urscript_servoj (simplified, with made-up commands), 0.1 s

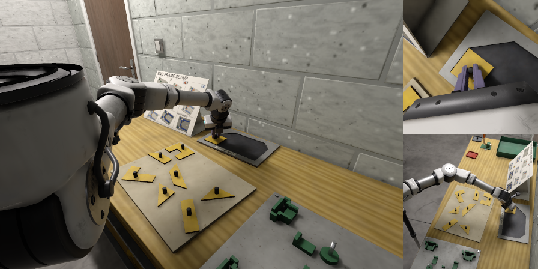R joints -57 89 108 65 112 61 -71, 879 358 31, 29 38 -88, 80 -61 0, 12. Torso joints 680. Base. Camera 251 -205 472, 61 64 -46, 71 -70 -3
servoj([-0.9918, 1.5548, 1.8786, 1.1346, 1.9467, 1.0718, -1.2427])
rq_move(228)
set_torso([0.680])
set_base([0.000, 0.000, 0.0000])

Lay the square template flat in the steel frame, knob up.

servoj([-0.9916, 1.5503, 1.8812, 1.1310, 1.9500, 1.0668, -1.2425])
rq_move(255)
